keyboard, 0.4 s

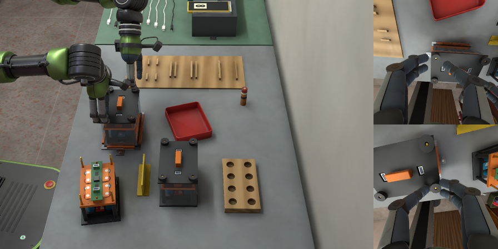R -230 884 976, 1 100 -1, -9 -1 -100, 19, tips 0 -21 145, 12 15 146, -12 15 146. L -154 856 1095, 0 100 2, -4 2 -100, 29, tips 0 24 146, 12 -22 146, -12 -23 146. Base. Camera 1004, 0 69 73, 100 0 0

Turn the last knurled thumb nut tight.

R> d1 e9 x19 thumb 0 18 -8 index 0 -13 -5 middle 0 -12 -5
